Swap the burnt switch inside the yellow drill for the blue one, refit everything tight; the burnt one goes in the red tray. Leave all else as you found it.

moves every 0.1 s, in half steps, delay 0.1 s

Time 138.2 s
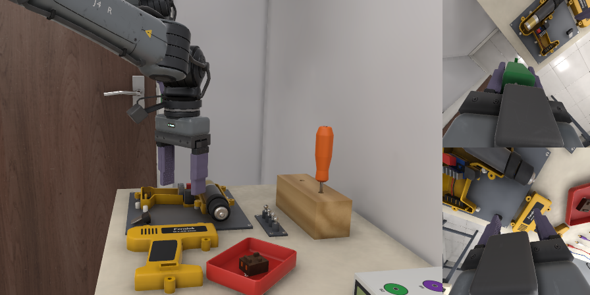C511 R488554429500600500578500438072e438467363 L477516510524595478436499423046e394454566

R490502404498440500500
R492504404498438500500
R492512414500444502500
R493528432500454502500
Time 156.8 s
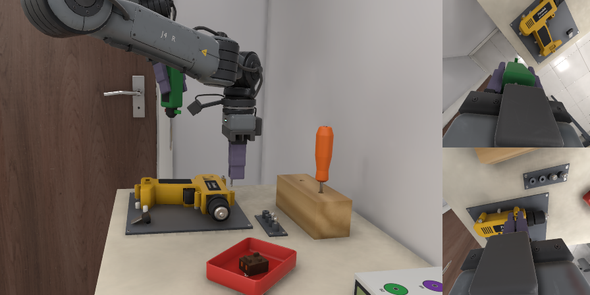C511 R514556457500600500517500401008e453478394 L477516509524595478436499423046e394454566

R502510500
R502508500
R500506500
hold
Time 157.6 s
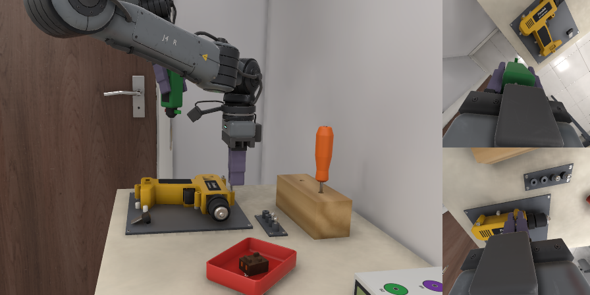C511 R514559456500600500517500401008e454478394 L477516509524595478436499423046e394454566

R500520502
R500510502500500500510
hold
R500500500
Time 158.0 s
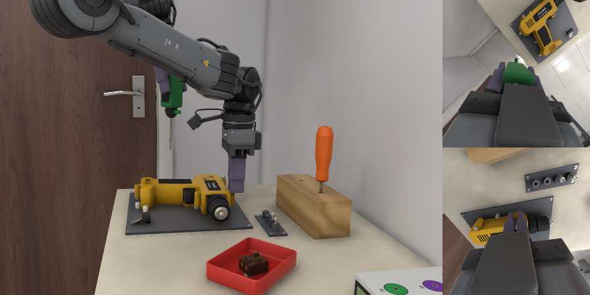C511 R514563457500600499517500401008e455478395 L477516510524595478436499423046e394454566

hold
hold
hold
R500482500
R502466498500496500500
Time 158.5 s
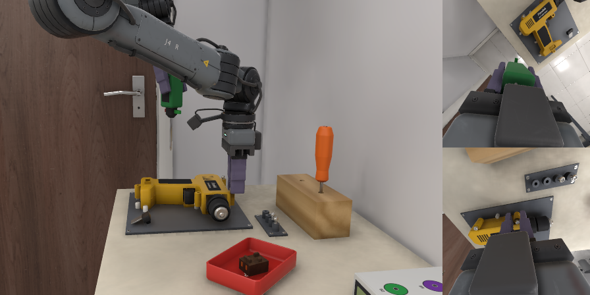C511 R514562457500600500517500401018e455478395 L477516510524595478436499423046e394454566

R510474488500472500500
R521492478500446500500
R526500473500434500500
R524500472500432500500
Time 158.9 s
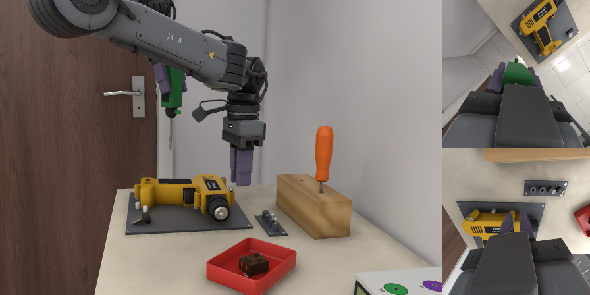C511 R517558453500600500543500410018e455478393 L477516509524595478436499423046e394454566

R524500472500432500500
R526500473500434500500e534498484
R524500476500434500500e538496484
R524500474500434502500e538494484
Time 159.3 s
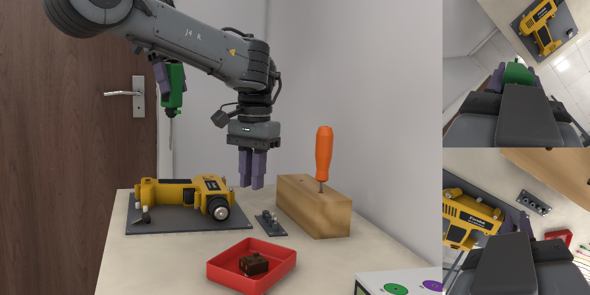C511 R522558447501600500582499443018e461477390 L477516510524595478436499423046e394454566

R524500474500434502500
R524502474500434500500
R521504478500432500500
R517512481500438500500
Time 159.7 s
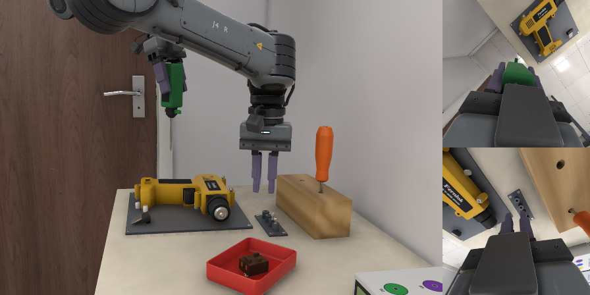C511 R527558442500600500600500491018e470475385 L477516509524595478436499423046e394454566

R516528485500460500500
R512540486500482502500
R505528493
hold
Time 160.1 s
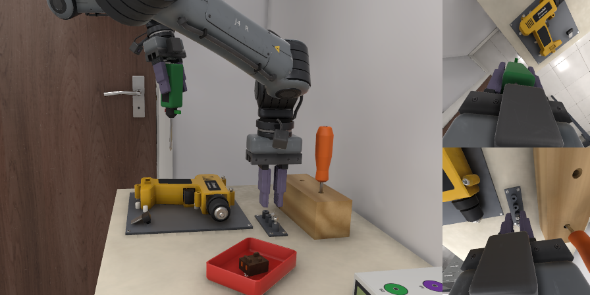C511 R530564438499600500599501517018e479473382 L477516509524595478436499423046e394454566

R500500500500500498500
hold
hold
R500514500
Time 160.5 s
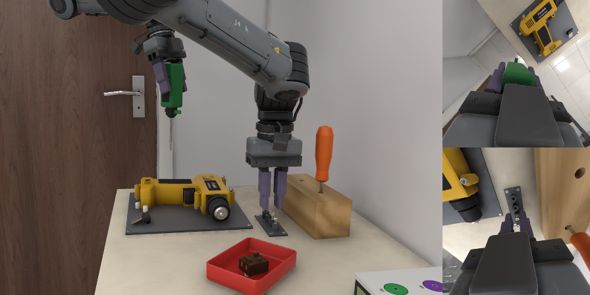C511 R530565438500600500598500517018e479472381 L477516509524595478436499423046e394454566

R502526498500500500482
R502518500
R500506500
hold
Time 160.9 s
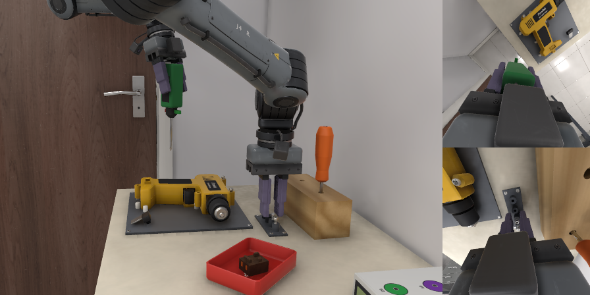C511 R530568438500600500598500517016e480472382 L477516509524595478436499423046e394454566

hold
hold
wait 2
R500486500
R500468500
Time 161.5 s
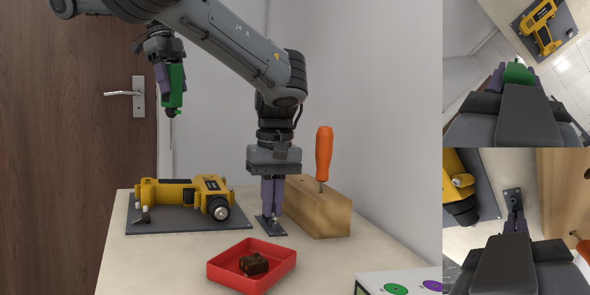C511 R530568438500600500598500517008e480472382 L477516510524595478436499423046e394454566

R500448500
R496436503500496502500
R483444507500478502500
R466462514500460500500
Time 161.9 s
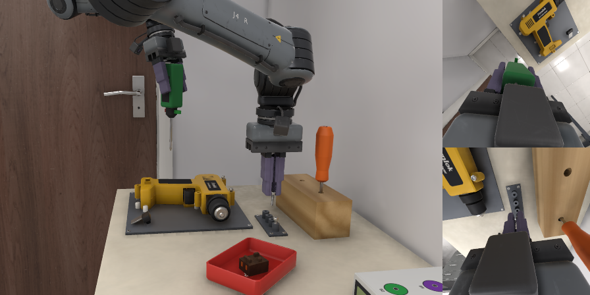C511 R530556438500600500598500520008e477473381 L477516509524595478436499423046e394454566

R451480520500442500500
R441494524500430500500
R439500524500426500500
R437500523500426502500
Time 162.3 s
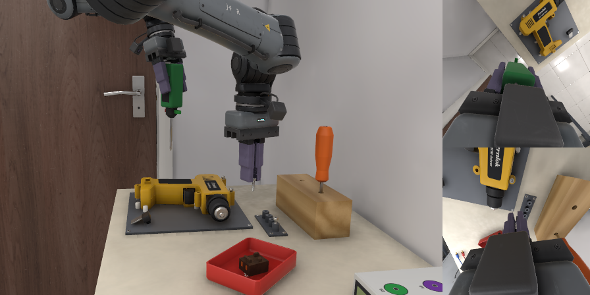C511 R518552443501600500578499562008e477472379 L477516510524595478436499423046e394454566

R437500525500428502500
R439500524500428500500
R439500524500426500500
R439502524500428500500
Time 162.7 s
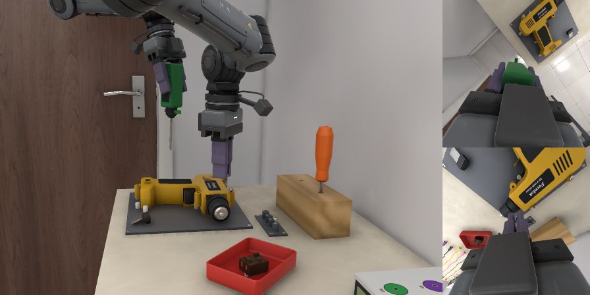C511 R505552448500600500533500594008e480471376 L477516509524595478436499423046e394454566

R441506522500432500500e511498506
R449508521500438500500
R470504513500462502500
R490500504
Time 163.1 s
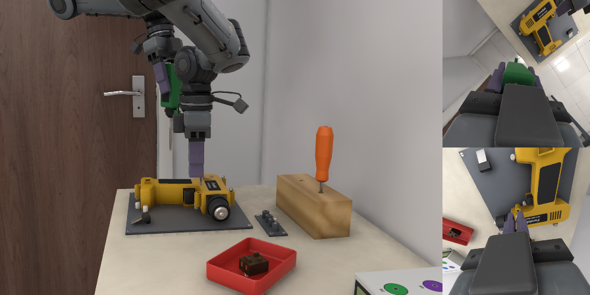C511 R493554453500600500485500599008e483470377 L477516509524595478436499423046e394454566

R500500500500500500500
hold
hold
hold
hold
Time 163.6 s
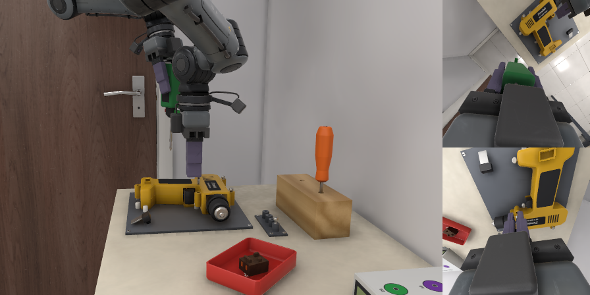C511 R492554453500600500483500599008e484470377 L477516510524595478436499423046e394454566

hold
R500510500
R498518500
R498518500
R500512502
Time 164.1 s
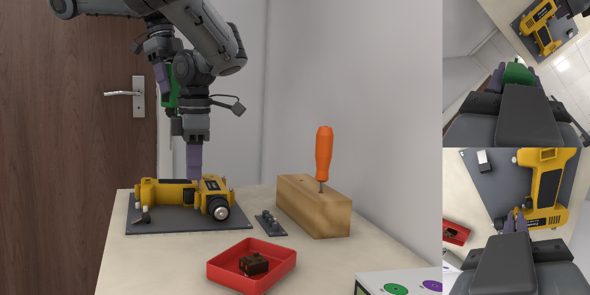C511 R492556453500600500483500599008e484470377 L477516510524595478436499423046e394454566

R502510500
R500510500
hold
hold
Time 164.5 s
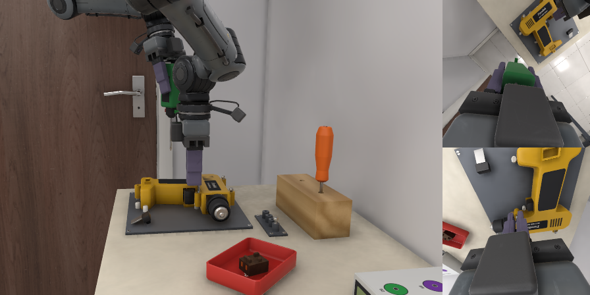C511 R492558453500600500483500599008e485470377 L477516509524595478436499423046e394454566

hold
R500514500
R500526500
R500520500
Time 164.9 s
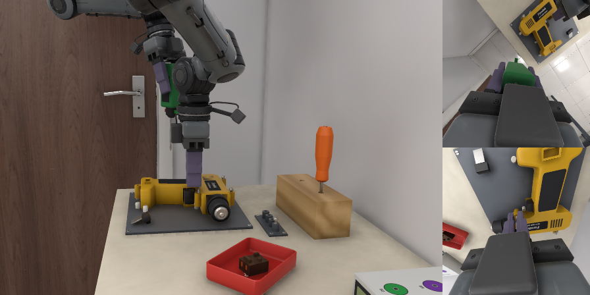C511 R492560453500600500483500599008e485470377 L477516509524595478436499423046e394454566

R500508502500500500510
hold
hold
hold
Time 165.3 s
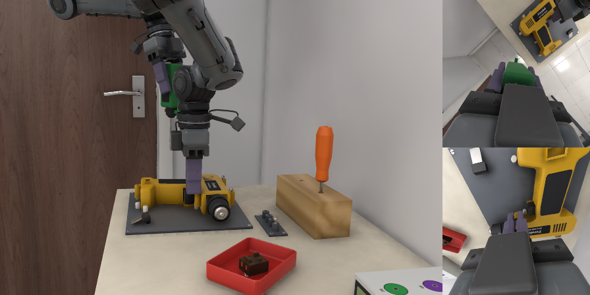C511 R492562453500600500483500599010e485470378 L477516509524595478436499423046e394454566

R500500500
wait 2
R500482500
R506468497500504500500
R526476487500528500500
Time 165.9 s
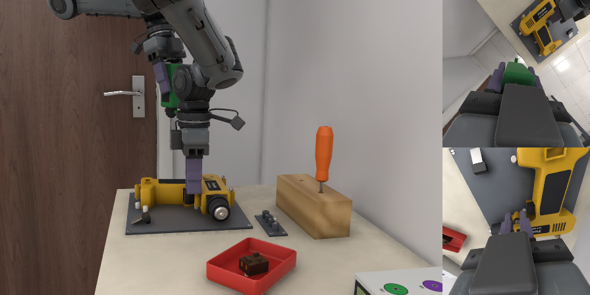C511 R492561453500600500483500599018e485470378 L477516510524595478436499423046e394454566

R547492476500554500500
R556500470500566500500
R557500468500568500500
R558500470500566500500
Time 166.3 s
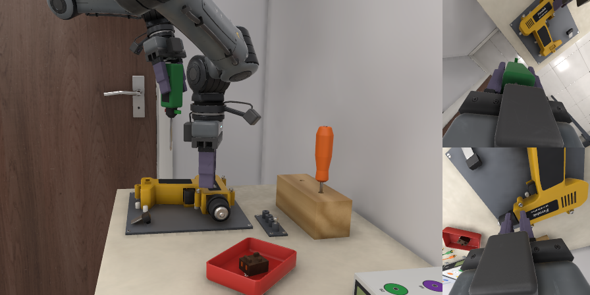C511 R501558449500600500517500599018e482470375 L477516509524595478436499423046e394454566

R558500470500566500500
R558500472500566500500
R558500472500566500500e481508507
R560500470500566498500
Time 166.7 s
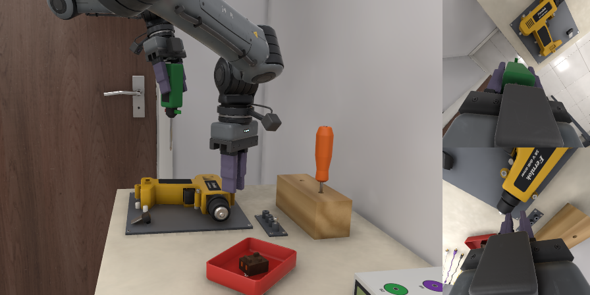C511 R513558442499600500563500577018e479471375 L477516509524595478436499423046e394454566

R556502470500566498500
R554504473500566500500
R549510476500562500500
R534528484500542500500
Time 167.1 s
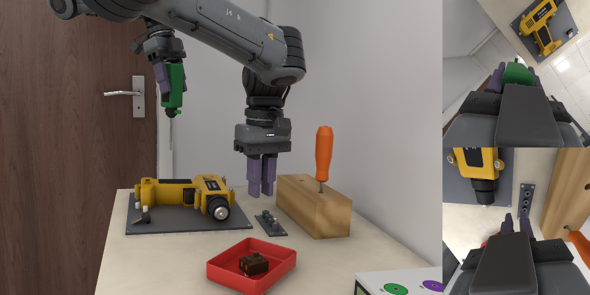C511 R526558436500600500593500537018e476472377 L477516509524595478436499423046e394454566

R521540490498518500500
R512528496
R504508499500500498500
hold
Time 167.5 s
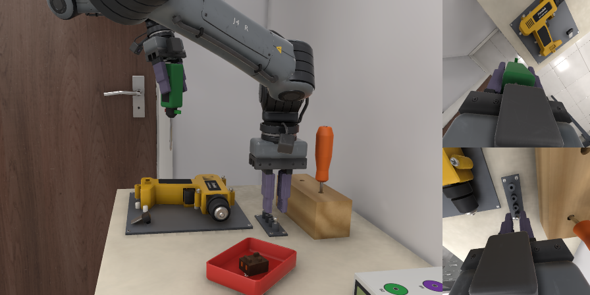C511 R531565433499600500598501517018e478472379 L477516510524595478436499423046e394454566

hold
hold
hold
hold
R500514500
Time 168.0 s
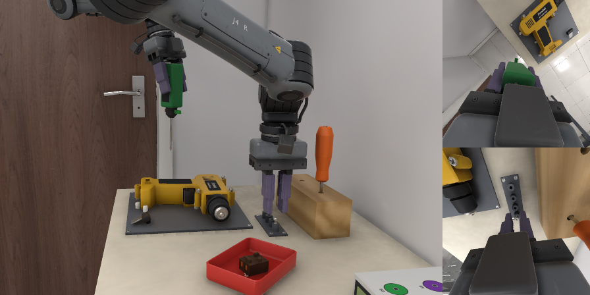C511 R531565433500600500598500518018e478472379 L477516510524595478436499423046e394454566

R502526500500502500482
R502520500
R500506500
hold
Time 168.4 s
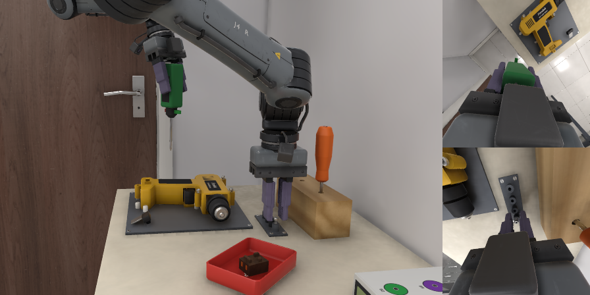C511 R532568433500600500599500517018e479472380 L477516510524595478436499423046e394454566

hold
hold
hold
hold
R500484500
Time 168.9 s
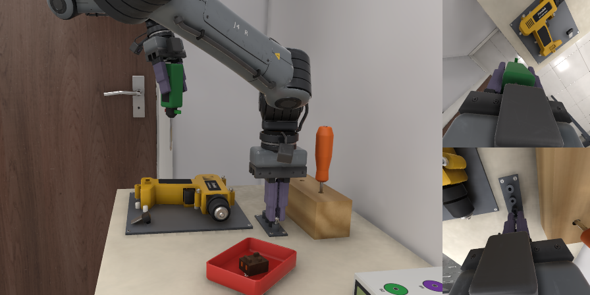C511 R531568433500600500599500517008e479472379 L477516509524595478436499423046e394454566

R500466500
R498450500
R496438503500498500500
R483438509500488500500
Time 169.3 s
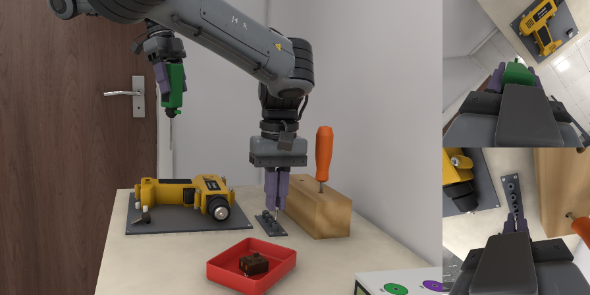C511 R531562433500600500599500517009e477473379 L477516509524595478436499423046e394454566

R462450516500476502500
R436472527500460502500
R417492536500448500500
R409500540500444500500
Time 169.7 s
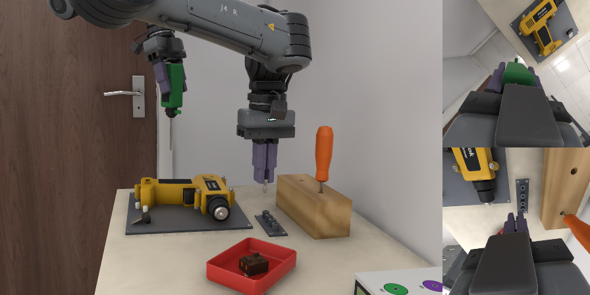C511 R523551436500600500594500534008e471474379 L477516510524595478436499423046e394454566

R410500542500444500500
R410500542500442500500
R407502540500442502500
R409502540500444502500
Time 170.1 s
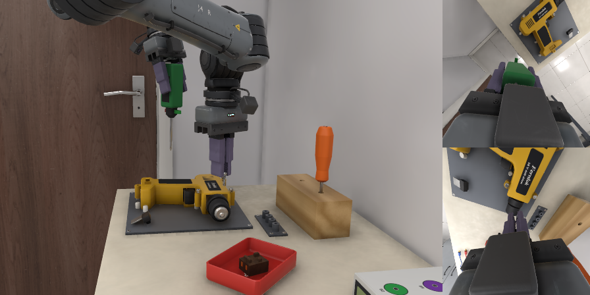C511 R503551445501600500571499571008e469473375 L477516510524595478436499423046e394454566

R412500541500444500500
R409500540500444500500
R409500540500444502500
R412500541500444500500
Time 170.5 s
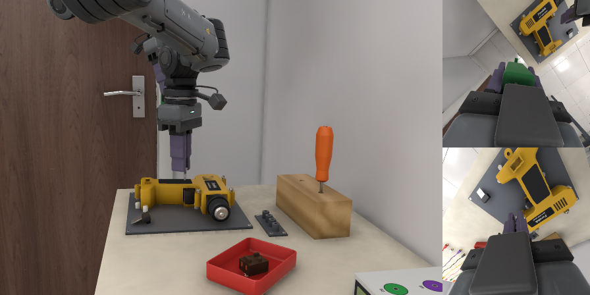C511 R483551454500600500534500594008e471473376 L477516510524595478436499423046e394454566

R412502541500444500500
R421510536500450502500
R438518527500460502500
R466514514500478500500
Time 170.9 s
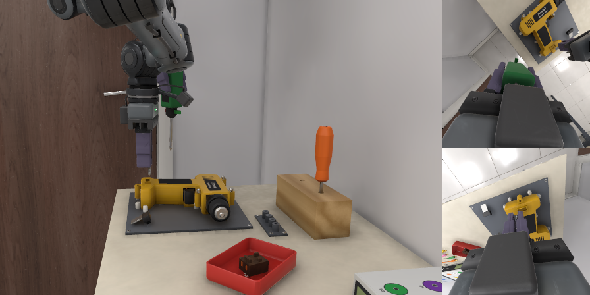C511 R464552462500600500494500600008e474474384 L477516510524595478436499423046e394454566

R489504506
hold
hold
hold
